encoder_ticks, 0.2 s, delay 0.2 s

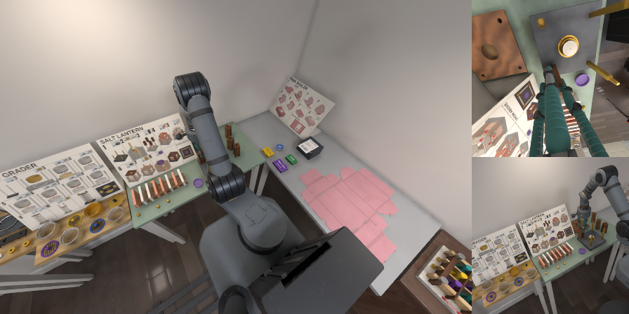R joints -15 20 41 104 -9 39 43, 587 6 117, 0 1 -100, -86 -51 -1, 35. Torso joints 875. Base. Camera 2 130 840, 50 -31 -81, -52 -85 0
1882,2277,2518,3237,1946,2497,2532,35,875,0,0,2048

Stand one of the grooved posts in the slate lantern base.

1882,2277,2518,3239,1948,2495,2532,53,875,0,0,2048
